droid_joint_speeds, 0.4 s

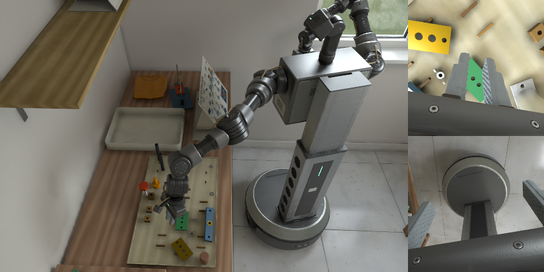R joints 123 11 -110 130 -60 17 -153, 377 -86 994, 0 0 -100, 0 -100 0, 110. L joints 76 145 -115 49 -56 24 -65, -357 780 925, -10 23 -97, 93 37 -1, 19. Torso joints 699. Base. Camera -987 758 2063, 67 -13 -73, -22 -98 -2

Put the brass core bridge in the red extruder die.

[0.00, 0.00, 0.00, -0.01, 0.00, 0.00, -0.01, 0.00, 0.31, 0.05, -0.33, -0.44, 0.15, 0.15, -0.23, 0.27, 0.000, 0.000, 0.000, 0.000]
